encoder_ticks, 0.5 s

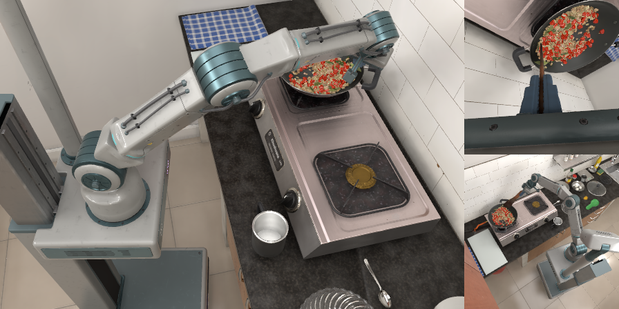R joints 4 43 37 63 6 59 -42, 689 280 373, 13 56 -82, -88 45 17, 4. Torso joints 594. Base. Camera 353 -588 1100, 0 61 -79, 100 -1 -1
2096,2543,2464,2766,2114,2724,1566,4,594,0,0,2048

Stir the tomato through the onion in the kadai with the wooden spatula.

2112,2544,2476,2854,2134,2653,1552,0,594,0,0,2048
